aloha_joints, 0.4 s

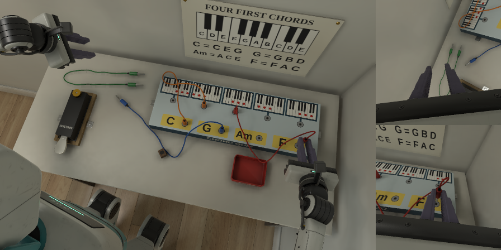R joints 45 80 -50 87 -82 30 -19, 617 -487 107, 80 20 -56, 24 -97 0, 14. L joints 102 48 -75 104 -101 93 8, 553 225 259, 50 -2 -86, -62 -70 -35, 36. Torso joints 256. Base. Camera 246 -295 994, 28 18 -94, 45 -89 -3
[1.784, 0.842, -1.317, 1.813, -1.758, 1.623, 0.142, 0.28, 0.789, 1.388, -0.873, 1.513, -1.431, 0.532, -0.324, 0.11, 0.256, 0.000, 0.000, 0.000]

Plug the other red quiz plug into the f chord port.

[1.783, 0.842, -1.317, 1.814, -1.759, 1.621, 0.143, 0.28, 0.790, 1.368, -0.956, 1.484, -1.385, 0.460, -0.376, 0.00, 0.256, 0.000, 0.000, 0.000]
